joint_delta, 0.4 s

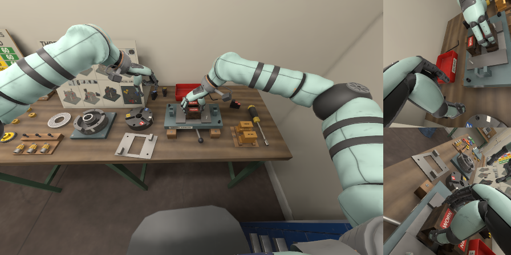R joints 84 51 -67 92 126 -69 -14, 519 -56 111, -1 0 -100, 7 100 0, 45, tips 13 11 105, 20 68 106, 6 68 106. L joints 81 56 -52 93 110 -79 22, 570 111 183, 0 0 -100, -59 81 0, 29, tips 12 -10 104, 12 -68 106, 5 -36 62. Torso joints 217. Base. Camera 157 -8 491, 59 -7 -80, -9 -100 2

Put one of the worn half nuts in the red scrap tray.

R549505506479513484556485t501523496i499488499m500488497 L499500500500500500500499t500500500i500500500m500500500 B500500500
